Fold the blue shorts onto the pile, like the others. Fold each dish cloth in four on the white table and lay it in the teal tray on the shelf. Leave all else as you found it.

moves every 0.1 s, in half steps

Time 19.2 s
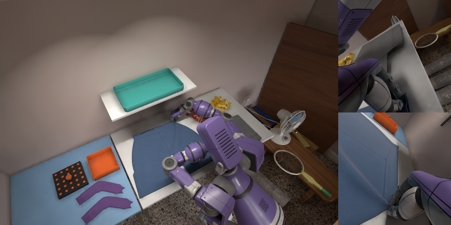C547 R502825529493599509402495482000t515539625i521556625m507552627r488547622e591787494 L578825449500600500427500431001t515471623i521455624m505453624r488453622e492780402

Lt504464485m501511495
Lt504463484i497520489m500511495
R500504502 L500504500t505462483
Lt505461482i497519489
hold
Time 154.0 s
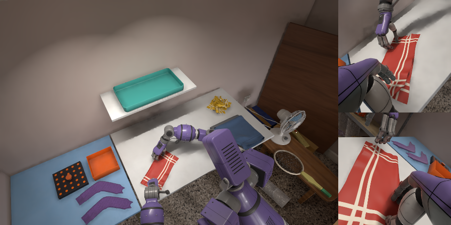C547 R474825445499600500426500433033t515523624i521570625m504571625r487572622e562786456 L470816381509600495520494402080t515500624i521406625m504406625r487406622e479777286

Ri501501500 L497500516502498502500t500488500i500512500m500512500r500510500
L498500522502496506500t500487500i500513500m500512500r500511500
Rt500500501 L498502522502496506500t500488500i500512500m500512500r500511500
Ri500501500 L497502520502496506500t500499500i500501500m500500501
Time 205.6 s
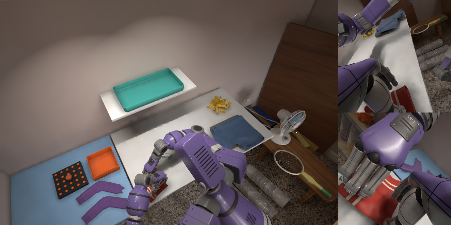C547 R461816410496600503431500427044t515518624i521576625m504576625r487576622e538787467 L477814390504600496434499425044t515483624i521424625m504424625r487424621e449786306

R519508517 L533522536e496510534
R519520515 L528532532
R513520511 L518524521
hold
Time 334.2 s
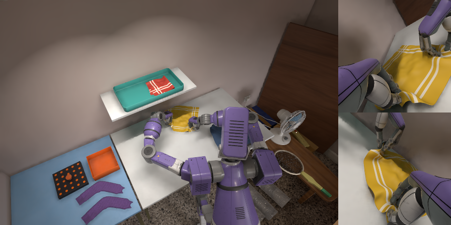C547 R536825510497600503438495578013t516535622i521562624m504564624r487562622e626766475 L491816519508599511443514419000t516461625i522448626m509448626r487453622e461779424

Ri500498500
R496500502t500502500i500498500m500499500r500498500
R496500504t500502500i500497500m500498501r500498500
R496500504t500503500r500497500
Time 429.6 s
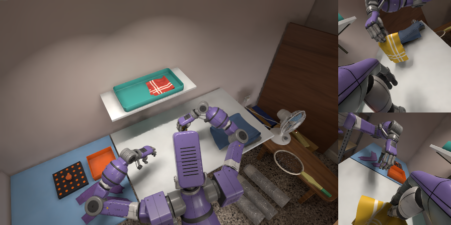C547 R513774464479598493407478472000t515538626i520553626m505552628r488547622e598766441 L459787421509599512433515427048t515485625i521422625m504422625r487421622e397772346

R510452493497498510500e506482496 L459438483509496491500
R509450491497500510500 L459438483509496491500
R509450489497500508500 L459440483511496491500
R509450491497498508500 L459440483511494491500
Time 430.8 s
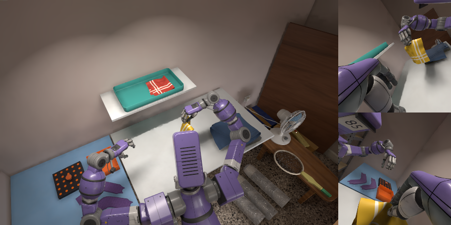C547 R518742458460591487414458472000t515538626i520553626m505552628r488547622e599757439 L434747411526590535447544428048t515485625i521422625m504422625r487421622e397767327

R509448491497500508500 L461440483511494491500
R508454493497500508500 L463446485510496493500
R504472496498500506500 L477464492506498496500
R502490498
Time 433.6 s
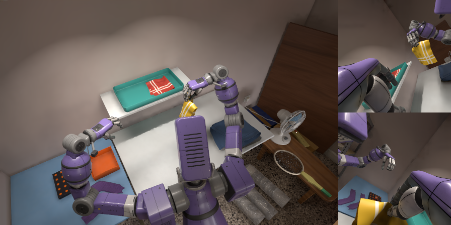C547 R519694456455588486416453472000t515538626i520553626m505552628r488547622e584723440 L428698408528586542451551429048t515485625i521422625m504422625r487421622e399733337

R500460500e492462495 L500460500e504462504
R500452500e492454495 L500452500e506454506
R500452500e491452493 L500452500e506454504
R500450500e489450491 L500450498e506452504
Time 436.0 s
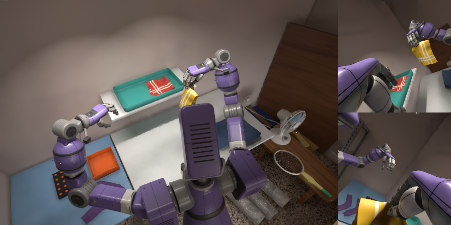C547 R519672457456589486416454472000t515538626i520553626m505552628r488547622e577699434 L428676409529586541451550429048t515485625i521422625m504422625r487421622e403711339

hold
hold
hold
hold
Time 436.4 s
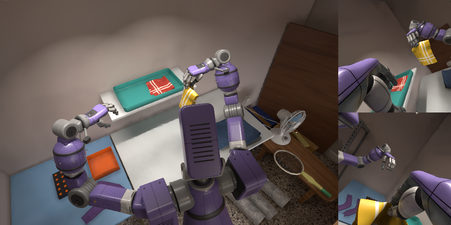C547 R519672457456589486416454472000t515538626i520553626m505552628r488547622e577699434 L428676409529586541451550429048t515485625i521422625m504422625r487421622e403711339

hold
hold
hold
hold
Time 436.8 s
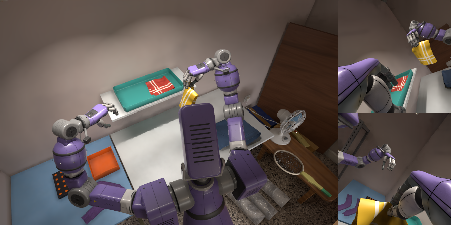C547 R519672457456589486416454472000t515538626i520553626m505552628r488547622e577699434 L428676409529586541451550429048t515485625i521422625m504422625r487421622e403711339

hold
hold
hold
hold
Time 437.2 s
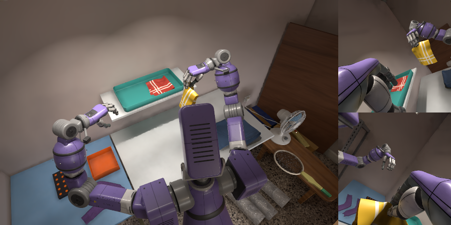C547 R519672457456589486416454472000t515538626i520553626m505552628r488547622e577699434 L428676409529586541451550429048t515485625i521422625m504422625r487421622e403711339

hold
hold
hold
hold
Re510498497
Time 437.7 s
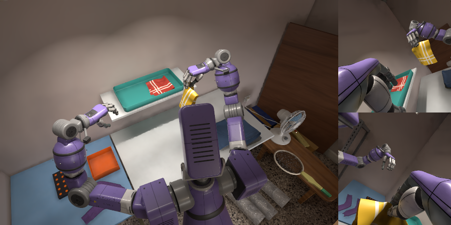C547 R519672457456589486416454472000t515538626i520553626m505552628r488547622e577699434 L428676409529586541451550429048t515485625i521422625m504422625r487421622e403711339

Re528490494
Re536480493
Re539480489
Re539478487
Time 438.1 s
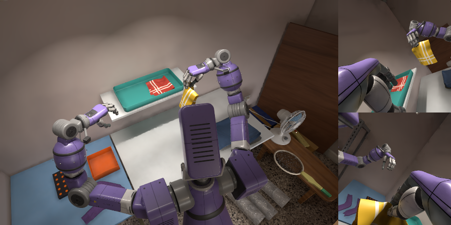C547 R519672457456589486416454472000t515538626i520553626m505552628r488547622e583695433 L428676409529586541451550429048t515485625i521422625m504422625r487421622e403711339

Re537474487
Re533474486
Re531472484
Re527470484
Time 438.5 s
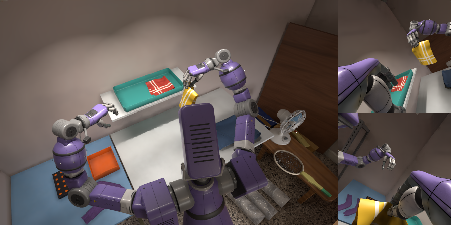C547 R519672457456589486416454472000t515538626i520553626m505552628r488547622e590689430 L428676409529586541451550429048t515485625i521422625m504422625r487421622e403711339

Re523472484
R500500500e523470482
R500498498500500502500e523466482
Re519468483
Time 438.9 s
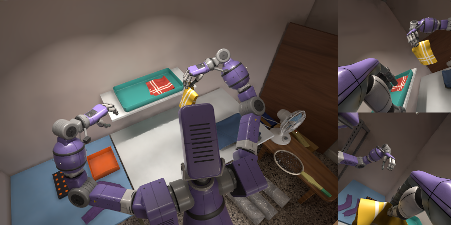C547 R519672457456589486416454472000t515538626i520553626m505552628r488547622e595683427 L428676409529586541451550429048t515485625i521422625m504422625r487421622e403711339

Re511466483
Re507464483
Re505468484
R500500502e508452473 Le500502500
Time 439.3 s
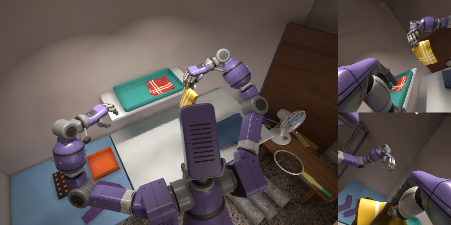C547 R519672457455588485416453472000t515538626i520553626m505552628r488547622e596680425 L428676409529586541451550429048t515485625i521422625m504422625r487421622e403710338

Re508448473
hold
hold
hold
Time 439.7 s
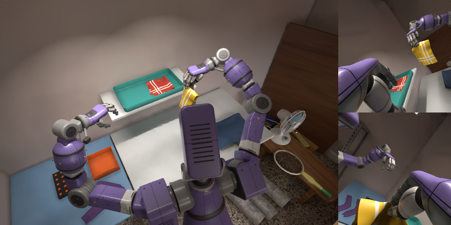C547 R519672457455588486416453472000t515538626i520553626m505552628r488547622e597674421 L428676409529586541451550429048t515485625i521422625m504422625r487421622e403711339

hold
hold
hold
hold
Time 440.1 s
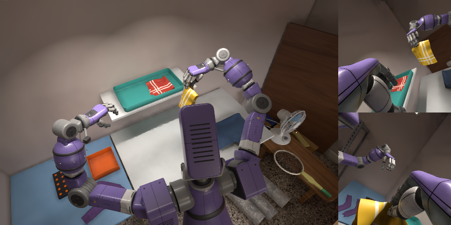C547 R519672457455588486416453472000t515538626i520553626m505552628r488547622e597674422 L428676409529586541451550429048t515485625i521422625m504422625r487421622e403711339

hold
hold
hold
hold
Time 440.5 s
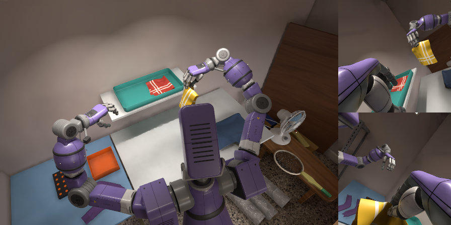C547 R519672457455588486416453472000t515538626i520553626m505552628r488547622e597674422 L428676409529586541451550429048t515485625i521422625m504422625r487421622e403711339

hold
hold
hold
hold
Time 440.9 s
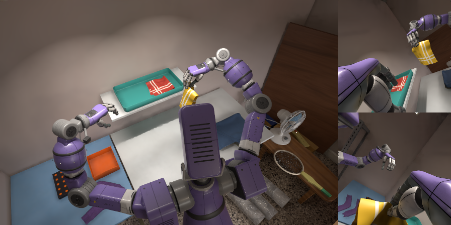C547 R519672457455588486416453472000t515538626i520553626m505552628r488547622e597674422 L428676409529586541451550429048t515485625i521422625m504422625r487421622e403711339

hold
hold
hold
hold
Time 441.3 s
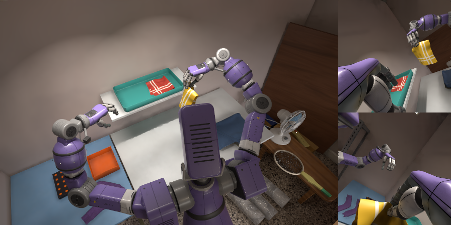C547 R519672457455588486416453472000t515538626i520553626m505552628r488547622e597674422 L428676409529586541451550429048t515485625i521422625m504422625r487421622e403711339

hold
hold
hold
hold
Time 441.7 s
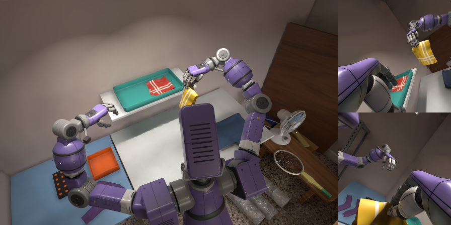C547 R519672457455588486416453472000t515538626i520553626m505552628r488547622e597674422 L428676409529586541451550429048t515485625i521422625m504422625r487421622e403711339

hold
hold
hold
hold
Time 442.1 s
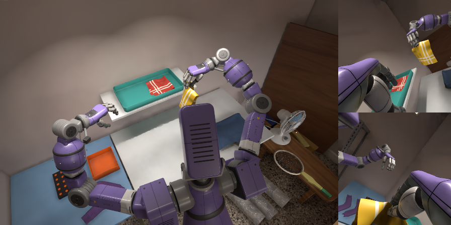C547 R519672457455588486416453472000t515538626i520553626m505552628r488547622e597674422 L428676409529586541451550429048t515485625i521422625m504422625r487421622e403711339

hold
hold
hold
R504494498500506506500
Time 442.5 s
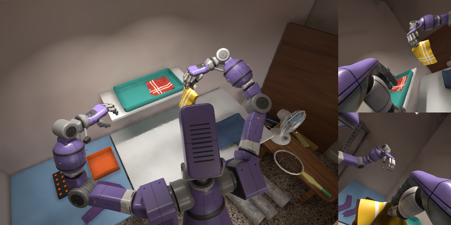C547 R519672457455588486416453473000t515538626i520553626m505552628r488547622e597674422 L428676409529586541451550429048t515485625i521422625m504422625r487421622e403711339

R508486497503510512500
R512482495505512514500e537518491
R510484495505512514500e536524493
R508486497503512514500
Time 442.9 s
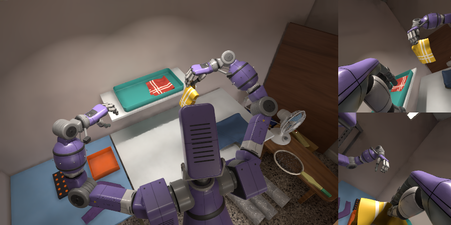C547 R520669456447584492419447477000t515539626i520553626m505552628r488547622e604677420 L428676409529586541451550429048t515485625i521422625m504422625r487421622e403711338

R508486497503512514500
R506490498503508510500
hold
hold
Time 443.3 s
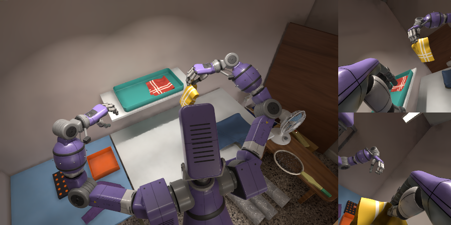C547 R521667456441581496421442481000t515539626i520553626m505552628r488547622e609679418 L428676409529586541451550429048t515485625i521422625m504422625r487421622e403711338

hold
R500500500
hold
R502500498
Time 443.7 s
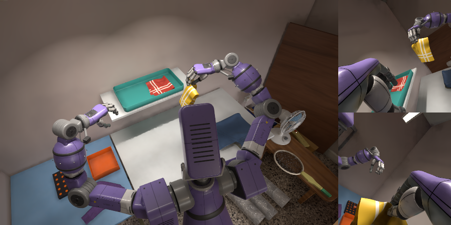C547 R521667456441581496421442481000t515539626i520553626m505552628r488547622e609679418 L428676409529586541451550429048t515485625i521422625m504422625r487421622e403710338

hold
hold
hold
B501500501
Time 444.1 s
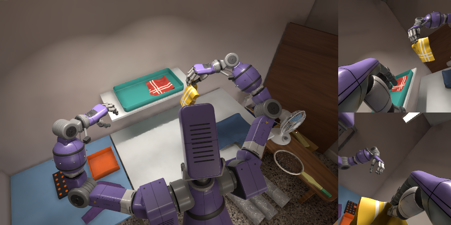C547 R521667456441581496421442481000t515539626i520553626m505552628r488547622e609679418 L428676409529586541451550429048t515485625i521422625m504422625r487421622e403710338

B508500507
B521499520
R496502506 B536499534
B549499546
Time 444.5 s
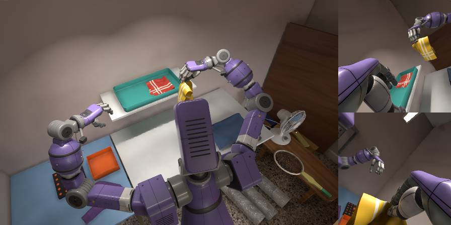C547 R513666461441581494422441477000t515539626i520553626m505552628r488547622e602679430 L422675409526586543455551427048t515485625i521422625m504422625r487421622e400710339

B557500553
B561500557
B558500554
B551500548
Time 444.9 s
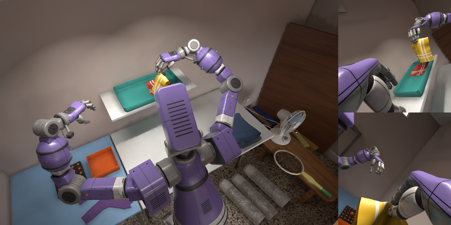C547 R479667484444581483427442464000t516539626i520553626m505552628r488547622e576679463 L399676417519586547468550420048t515485625i521422625m504422625r487421622e391711342

B541500538
B527500525
B512500511
hold
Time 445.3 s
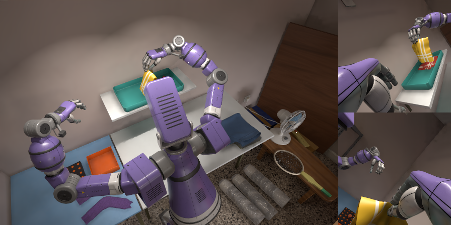C547 R465667490445581479430442459000t516539626i520553626m505552628r488547622e561679478 L390676418516587548473550418048t515485625i521422625m504422625r487421622e386711342

hold
hold
hold
hold
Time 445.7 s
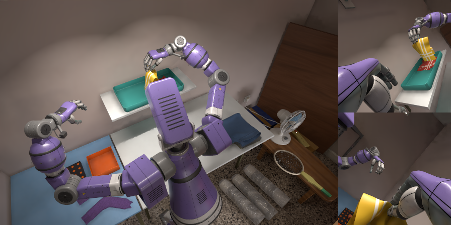C547 R466667489445581480430442459000t516539626i520553626m505552628r488547622e562679477 L391676417516586548473550418048t515485625i521422625m504422625r487421622e387710342

hold
hold
hold
hold
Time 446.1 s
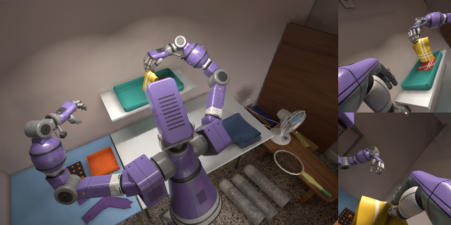C547 R466667488445581480430442459000t516539625i520553626m505552628r488547622e562679477 L391676417516586548473550418048t515485625i521422625m504422625r487421622e387710342

hold
hold
hold
hold
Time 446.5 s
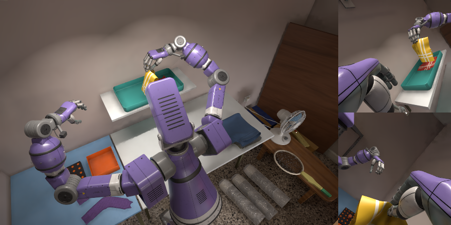C547 R466667489445581480430442459000t516539625i520553626m505552628r488547622e561679477 L391676417516586548473550418048t515485625i521422625m504422625r487421622e387710342

hold
hold
hold
R496500522500500504500
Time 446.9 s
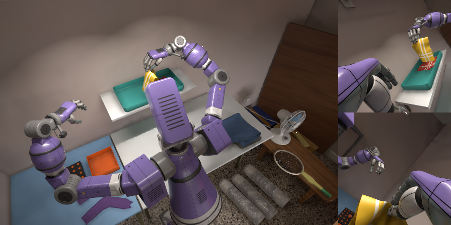C547 R466667489445581480430442459000t516539625i520553626m505552628r488547622e562679477 L391676417516586548473550418048t515485625i521422625m504422625r487421622e387710342

R491500545503500508500e471518514
R490502557503500508500e461520517
R492504557501502508500e463520517
R494500553501502508500e465514513
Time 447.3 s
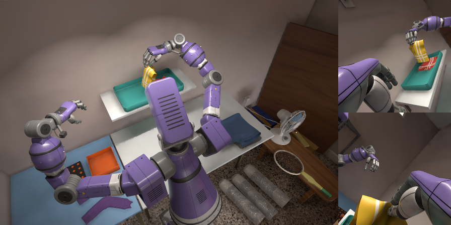C547 R464667500440577481433438459000t516539625i520553626m505552628r488547621e555682480 L391676417516586548473550418048t515485625i521422625m504422625r487421622e387710342

R498504552503502508500e463512511
R502506556504502504500e455510509 Le500502504
R504512558504502500500e450508504
R506518552504502498500e454504501
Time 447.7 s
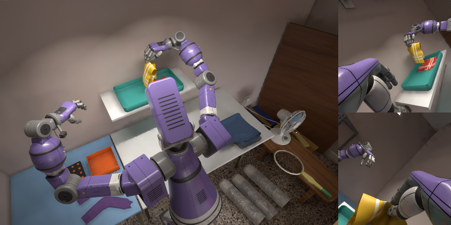C547 R465668512438576483434437459000t516539625i520553626m505552628r488547621e545684482 L391675417516586548473550418048t515485625i521422625m504422625r487421622e387710343

R505532538504504496500e472512506
R501538518505504490500e494518504
R496548504505504486500
R490554497505502482500
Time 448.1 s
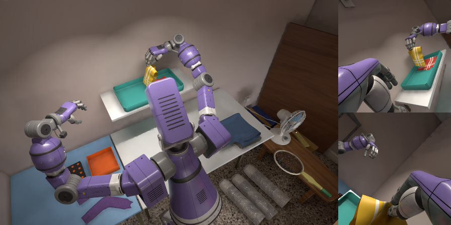C547 R465677516442581487429443459000t516539625i520553626m505552628r488547621e542688483 L391676417516587548473550418048t515485625i521422625m504422625r487421622e387711343

R487542493505502484500
R475540488505502486500
R465532483503502490500
R454528475503502490500
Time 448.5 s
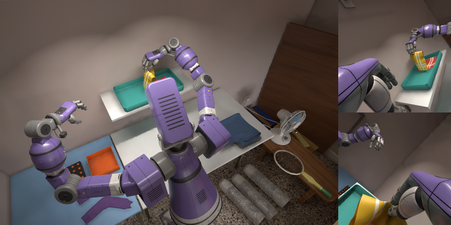C547 R459686513451587490423452458000t516539625i520553626m505552628r488547621e543690484 L391676417516586548473550418048t515485625i521422625m504422625r487421622e387711343

R452528473503502490500
R452528475501500490500e482496499
R456528479501500490500
R460528479501502490500
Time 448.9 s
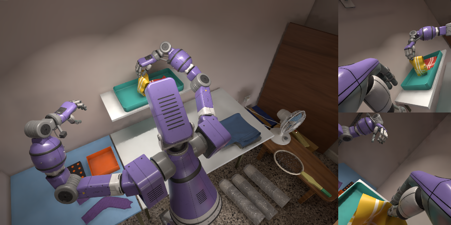C547 R450692508458591492419459458000t516539625i520553626m505552628r488547621e539690484 L391676417516586548473550418048t515485625i521422625m504422625r487421622e387711343

R460532479501502490500
R461534481501500490500
R463530483501500490500
R477520488
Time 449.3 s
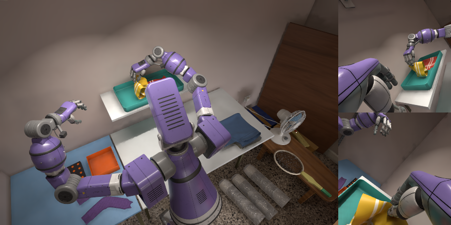C547 R443698505464593493416465458000t516539625i520553626m505552628r488547621e534691484 L391676417516586548473550418048t515485625i521422625m504422625r487421622e387711343

hold
hold
hold
hold
R498500500
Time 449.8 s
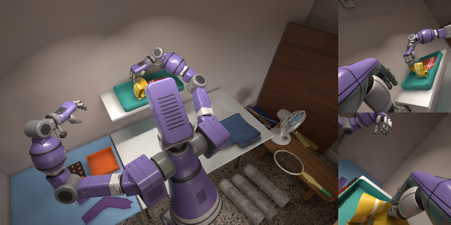C547 R442699504465593493416465458000t516539625i520553626m505552628r488547621e534691484 L391676417516586548473550418048t515485625i521422625m504422625r487421622e387711343

hold
hold
hold
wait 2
R508480503500500502500
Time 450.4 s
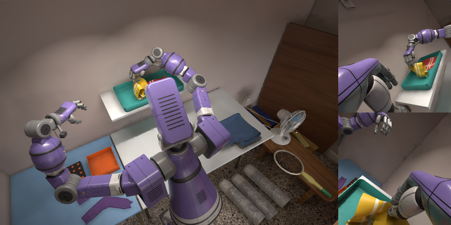C547 R442699504465593493416465458000t516539625i520553626m505552628r488547621e533691484 L391676417516586548473550418048t515485625i521422625m504422625r487421622e387711343

R517460507498500506500
R521452511499500508500
R523460512498500506500
R525468512498498506500
